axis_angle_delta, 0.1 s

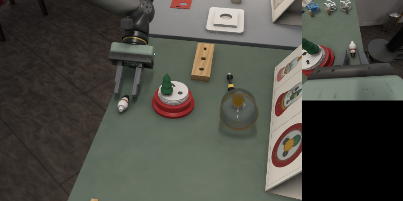R 425 325 30, 0 -84 -55, -100 0 0, 34. Camera 643 -350 633, -17 72 -67, 98 20 -2

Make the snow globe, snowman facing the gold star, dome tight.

position: 0.0 -0.6 -1.2; rotation: 0.69 -0.17 0.70 0.1
